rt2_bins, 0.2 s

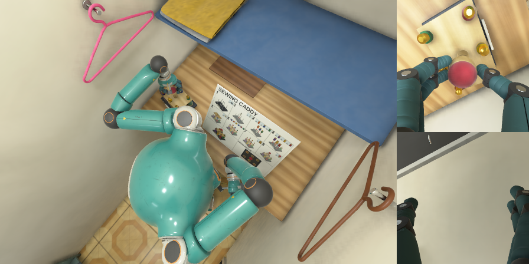R 267 -113 109, 17 -99 -1, 35 7 -93, 126, tips 0 -75 146, 12 74 147, -12 74 147. L -99 458 143, 0 1 -100, -95 -32 -1, 34, tips 0 27 146, 12 -23 147, -12 -25 147. Base. Camera 210 -32 1073, -15 28 -95, 99 11 -13

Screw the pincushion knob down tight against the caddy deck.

0 128 128 128 128 128 128 0 128 128 128 128 128 128 128 128 128 127 129 128 129 129 56 220 128 118 125 128 131 127 128 134 127 128 128 128
